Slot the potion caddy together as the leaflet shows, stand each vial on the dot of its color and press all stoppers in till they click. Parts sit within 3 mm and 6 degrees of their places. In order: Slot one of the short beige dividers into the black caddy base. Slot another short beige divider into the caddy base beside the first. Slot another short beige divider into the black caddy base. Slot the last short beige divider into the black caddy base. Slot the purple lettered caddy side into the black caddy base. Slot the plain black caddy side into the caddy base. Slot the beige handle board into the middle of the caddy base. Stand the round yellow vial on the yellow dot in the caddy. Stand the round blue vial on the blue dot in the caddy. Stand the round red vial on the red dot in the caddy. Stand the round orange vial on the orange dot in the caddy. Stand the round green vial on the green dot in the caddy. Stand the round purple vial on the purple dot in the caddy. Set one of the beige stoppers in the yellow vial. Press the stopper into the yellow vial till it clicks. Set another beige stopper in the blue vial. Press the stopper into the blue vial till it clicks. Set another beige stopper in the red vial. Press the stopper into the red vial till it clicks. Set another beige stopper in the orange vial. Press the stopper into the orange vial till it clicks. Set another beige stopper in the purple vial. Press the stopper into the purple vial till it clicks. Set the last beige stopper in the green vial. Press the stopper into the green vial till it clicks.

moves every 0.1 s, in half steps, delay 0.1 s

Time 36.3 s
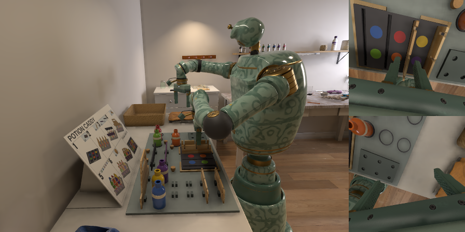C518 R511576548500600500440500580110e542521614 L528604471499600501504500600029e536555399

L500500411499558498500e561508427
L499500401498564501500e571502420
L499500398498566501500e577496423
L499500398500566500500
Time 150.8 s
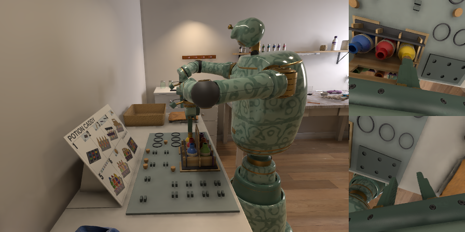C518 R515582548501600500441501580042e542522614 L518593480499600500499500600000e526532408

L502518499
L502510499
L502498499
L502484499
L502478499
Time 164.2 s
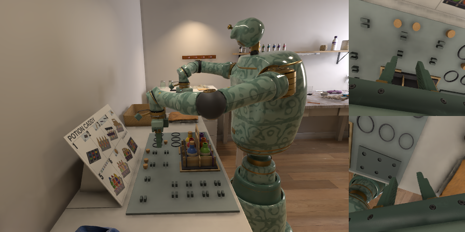C518 R514582548501600500441501580042e542522614 L480600455501600500499500600040e530538401

L424558510
L449538505
L473520502
L489508502
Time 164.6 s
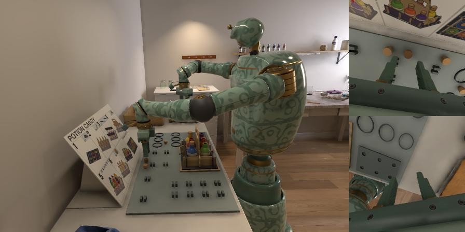C518 R514582548501600500441501580042e542522614 L466610457501600500499500600040e525546416

hold
hold
hold
L502512499
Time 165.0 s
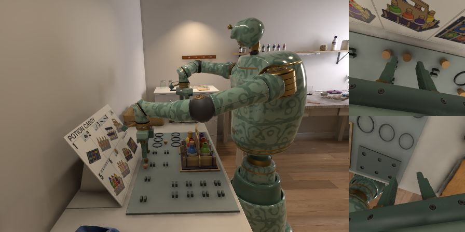C518 R514582548501600500441501580042e542522614 L465611457500600500499500600040e525546417

L503524500
L501530502
L501528502
L502522499
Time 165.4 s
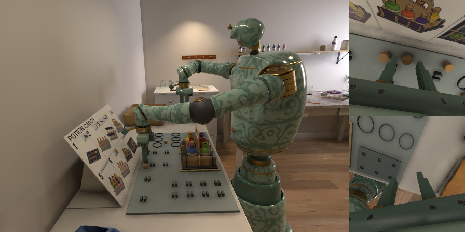C518 R514582548501600500441501580042e542522614 L465616457500600500499500600040e525548418

L502514499
hold
hold
hold
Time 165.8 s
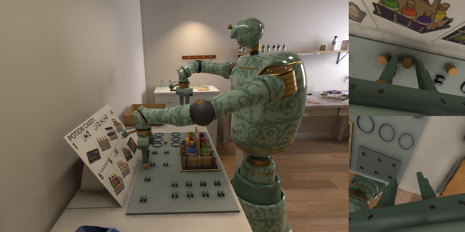C518 R514582548501600500441501580042e542522614 L465619457500600500499500600040e526550419

L500500500498500501460
hold
hold
hold
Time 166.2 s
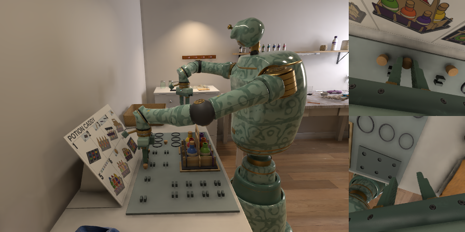C518 R514582548501600500441501580042e542522614 L465619457499600500499500600019e526550419

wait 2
L502490499
L503476500
L507450502
L515426503
L538410504
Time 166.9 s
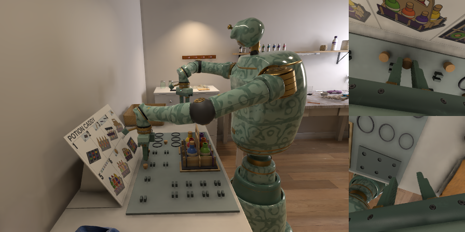C518 R514582548501600500441501580042e542522614 L466614457499600500499500600019e526548417

L563406509502500499500
L584410512
L597418514
L607436516
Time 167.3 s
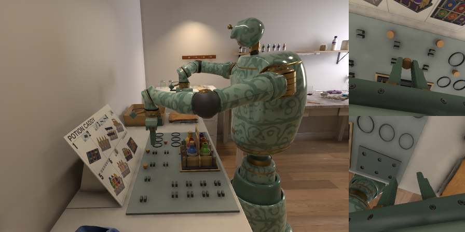C518 R514582548501600499441501580042e542522614 L477595459498600500499500600019e528538405

L613456518
L618476517
L615490517
L594498514
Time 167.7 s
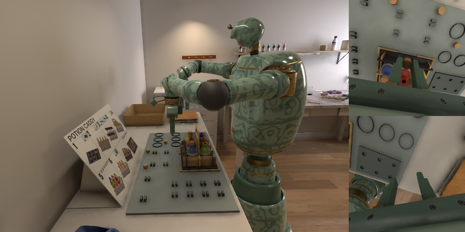C518 R514582548501600499441501580042e542522614 L500585463498600500499500600019e531530397

L572502510
L542508506
L518514503500500497500
L507516502
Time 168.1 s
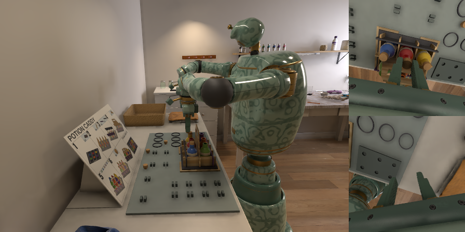C518 R514582548501600500441501580042e542522614 L515586465499600500499500600019e533528394

L501514502
hold
hold
L502500499
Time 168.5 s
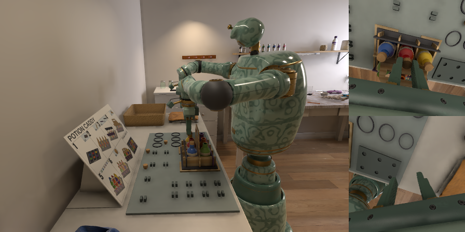C518 R514582548501600500441501580042e542522614 L516589465500600500499500600019e533530395

hold
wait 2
L506502500
L511508501
L515512503
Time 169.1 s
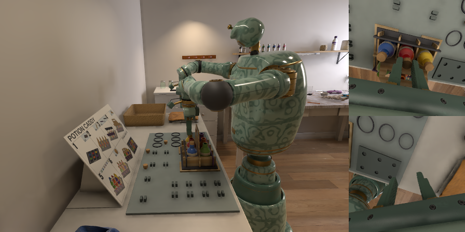C518 R514582548501600500441501580042e542522614 L517589465500600500499500600019e533530395

L515512503
L511510501
L504508499
L502510499
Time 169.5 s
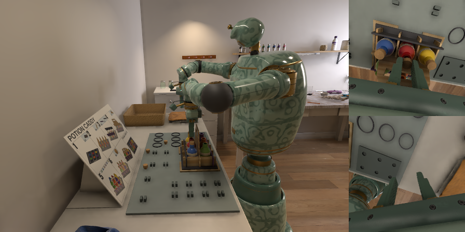C518 R514582548501600500441501580042e542522614 L519592466500600500499500600019e533531394

L500514500
L500516500
L500516500
L500514500
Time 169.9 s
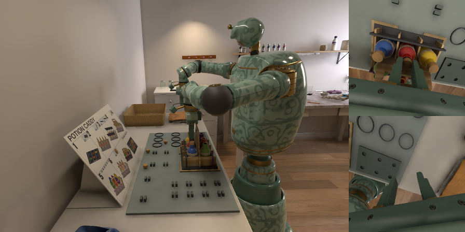C518 R514582548501600500441501580042e542522614 L519595466500600500499500600019e533533395

L503516500
L503516500
L502516499
L502510499
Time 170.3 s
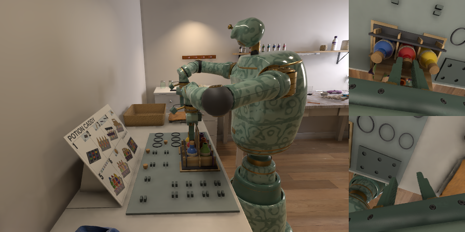C518 R515582548501600500441501580042e542522614 L519595466499600500499500600020e533534395

L502504499
hold
hold
hold
L502508499
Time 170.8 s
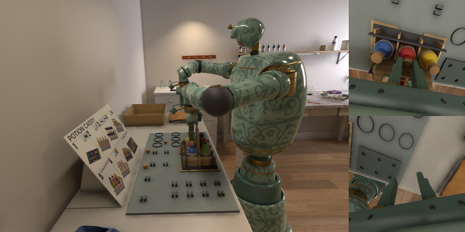C518 R514582548501600500441501580042e542522614 L519595466499600500499500600020e533534394

L502512499
L502516499
L502518499
L502518499
hold
L502510499
L502502499
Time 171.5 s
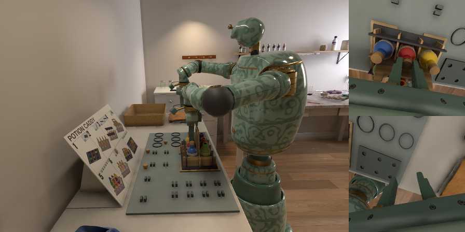C518 R515582548501600500441501580042e542522614 L519596466499600500499500600020e533534394

L502500499
hold
hold
L503500500500500500512
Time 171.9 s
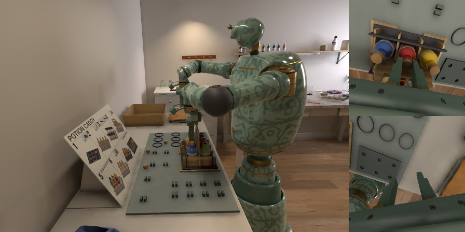C518 R514582548501600500441501580042e542522614 L519596465500600500499500600020e533534394

hold
hold
L500492500
L500480500
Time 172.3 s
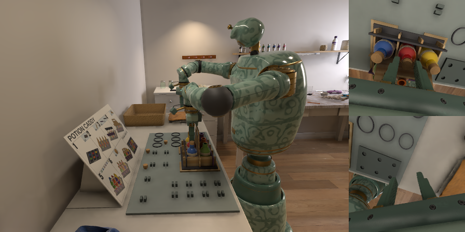C518 R514582548501600500441501580042e542522614 L519596465500600500499500600032e533534394

L500474500
L500476500
L502484499
L500492500
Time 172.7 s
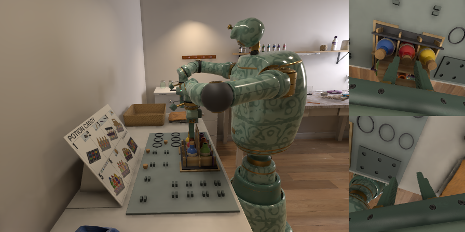C518 R514582548501600500441501580042e542522614 L519591465500600500499500600032e533531394

hold
hold
L503500500499500498468
hold
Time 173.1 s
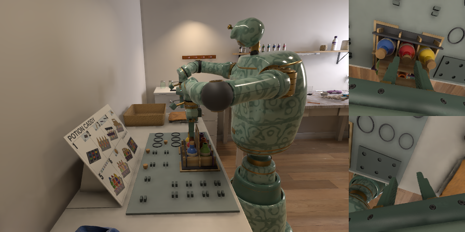C518 R514582548501600500441501580042e542522614 L519591465500600500499500600031e533530394

hold
L500498500
hold
L500504500
L500510500
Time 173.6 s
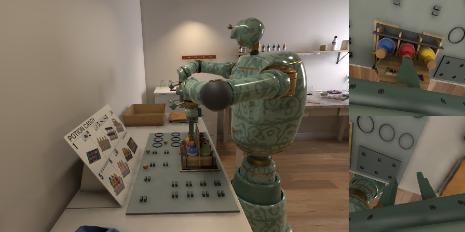C518 R514582548501600500441501580042e542522614 L519590465500600500499500600000e533530395

L502516499
L502516499
L502514499
L502518499
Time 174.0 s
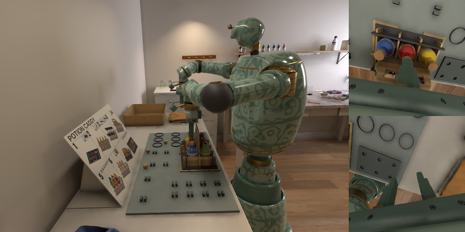C518 R515581548501600500441501580042e542522614 L519593465500600500499500600000e533531395

L502522499500500500500
hold
L502516499
L502508499e500512500
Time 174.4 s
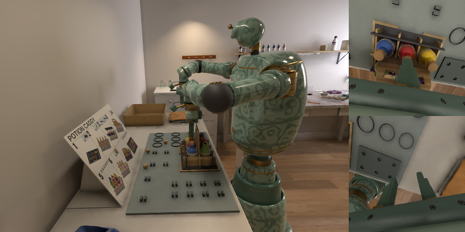C518 R515582548501600500441501580042e542522614 L519593466499600500499500600000e533532395

L502496499
L502482499
L501478502
L503486500
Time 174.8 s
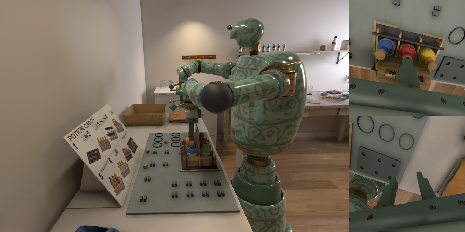C518 R514582548501600500441501580042e542522614 L519591465500600500499500600000e533531394

hold
hold
L500498500
L494494500
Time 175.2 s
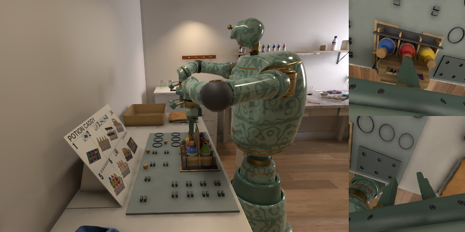C518 R514582548501600500441501580042e542522614 L519590465500600500499500600000e533530394

L485488495500498500540
L460492484500496500500
L434496472500494500500
L409502465500492500500
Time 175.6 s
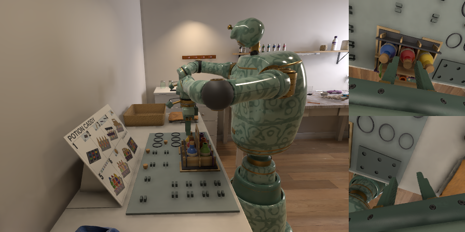C518 R514582548501600500441501580042e542522614 L513588463500600500497500600040e533529394

L394508459500490500500
L390528458500488500500
L395548458500490503500
L399566460500490503500
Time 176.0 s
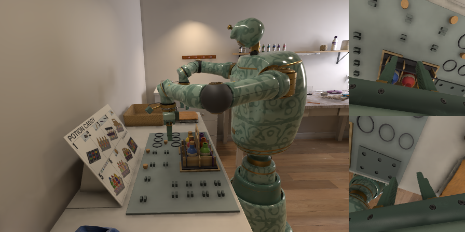C518 R514582548501600500441501580042e542522614 L491592455501600500489500599040e533532395

L402572463500490503500
L410572466500492503500
L424562470500494503500
L450540479500496503500
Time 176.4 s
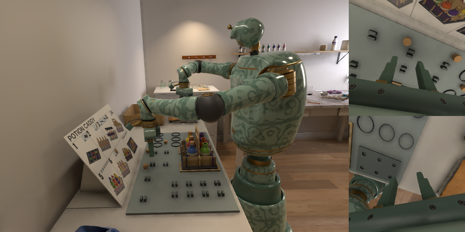C518 R514582548501600500441501580042e542522614 L472607447501600500483500599040e529541403

L474522491498496504500
hold
L497502500500500503500
hold
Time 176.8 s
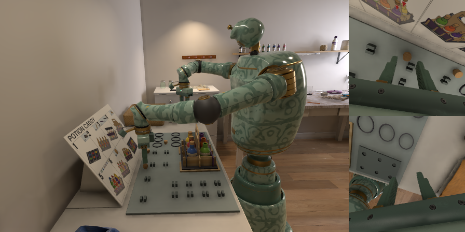C518 R514582548501600500441501580042e542522614 L467611445500600500481500598040e528545408

hold
L501510502
L501524502
L501530502
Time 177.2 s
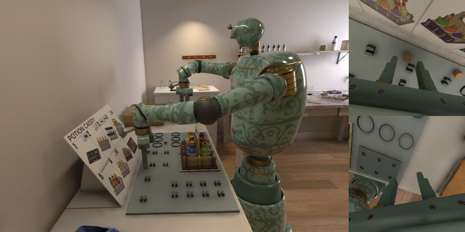C518 R514582548501600500441501580042e542522614 L466613445500600500482500598040e528545408

L501528502
L501522502
L500514500
L500506500
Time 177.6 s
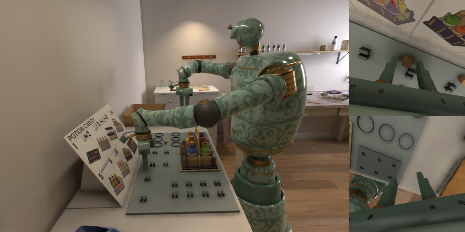C518 R514582548501600500441501580042e542522614 L466618445500600500482500598040e528549409

hold
hold
L502498499500500500460
hold
